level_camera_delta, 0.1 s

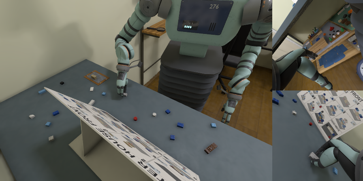R -82 473 488, 0 100 0, -30 0 -95, 5, tips 13 27 104, 13 52 105, 5 37 62. L 472 645 453, 0 100 0, 40 0 92, 81, tips 13 10 103, 18 -89 104, 3 -90 105. Base. Camera 1286, -3 68 73, 100 4 0

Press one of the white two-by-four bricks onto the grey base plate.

R500500500500500500495t501513496i502488496m500500497 L500500500 B500500500
